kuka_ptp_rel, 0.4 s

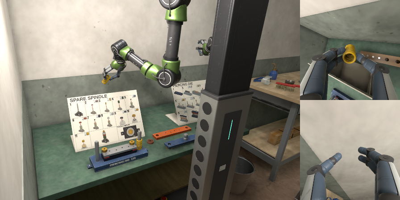R joints 18 -20 139 1 -66 0, 512 -354 1281, 96 -29 5, -4 1 100, 40, tips 0 -29 145, 12 28 146, -12 28 146. L joints 30 -6 121 25 -98 58, 477 417 1112, 47 44 -77, 13 -89 -43, 23, tips 0 21 145, 12 -19 147, -12 -19 147. Torso joints 836. Base. Camera -798 836 1489, 81 -46 -37, -48 -87 4

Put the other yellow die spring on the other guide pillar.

R: GRIP(40.1)
L: PTP_REL {A1 9.35, A2 1.11, A3 -1.81, A4 -10.32, A5 -3.41, A6 -19.83}
L: GRIP(8.2)
